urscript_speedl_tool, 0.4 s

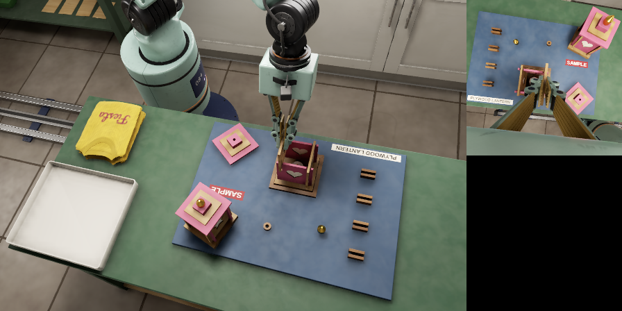R 15 906 529, -9 95 -28, -96 -1 28, 5. Camera 1103, -11 87 47, 99 13 0

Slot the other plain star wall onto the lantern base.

speedl(in_tool([-0.029, -0.002, 0.093, 0.00, 0.00, 0.00]), a=5)
rq_move(255)
